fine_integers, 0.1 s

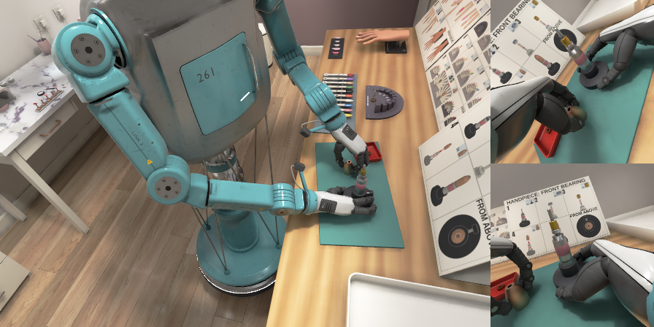R 439 126 21, 1 86 -51, 99 4 10, 67, tips 17 14 125, 22 91 128, 5 101 126. L 375 201 33, 0 0 -100, -99 -15 0, 23, tips 15 -27 124, 23 -65 125, 7 -64 125. Base. Camera 663 -383 719, -56 42 -71, 70 70 -14
43932,12650,2122,-15308,-16908,-9725,6738,1663,1404,12484,2224,9139,12773,533,10143,12563,37506,20112,3318,-23792,20444,-22,2288,1540,-2679,12406,2349,-6535,12512,657,-6400,12528,0,0,0

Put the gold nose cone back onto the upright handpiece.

43953,12671,2042,-15359,-16833,-9580,5246,1986,4350,11803,1799,8202,12779,743,7895,12526,37545,20112,3344,-23793,20445,-22,2060,1540,-2479,12406,2349,-6134,12512,557,-6400,12528,3,-1,0
